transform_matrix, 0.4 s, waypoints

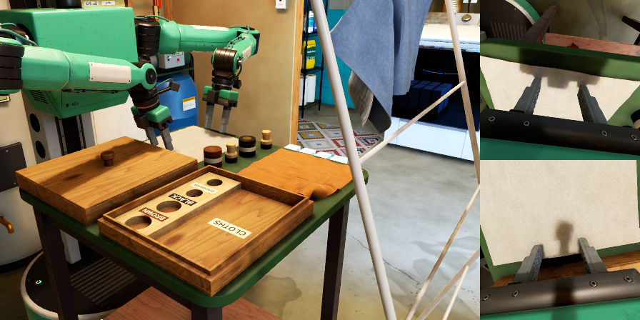R 395 19 30, 2 26 -97, 100 -5 1, 56. L 407 235 30, -2 -25 -97, 100 -6 -1, 56. Base. Camera 1243 -689 435, -58 72 -39, 78 62 -1
right matrix: 0.042 0.999 0.020 0.395 0.965 -0.046 0.258 0.019 0.259 0.008 -0.966 0.030; gripper: 0.056
left matrix: 0.052 0.998 -0.023 0.407 0.965 -0.056 -0.255 0.235 -0.256 -0.009 -0.967 0.030; gripper: 0.056
base: 0.000 0.000 0.000

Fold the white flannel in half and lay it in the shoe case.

right matrix: 0.036 0.999 0.017 0.394 0.966 -0.039 0.255 0.023 0.256 0.007 -0.967 0.015
left matrix: 0.051 0.998 -0.020 0.407 0.965 -0.055 -0.256 0.231 -0.256 -0.006 -0.967 0.015
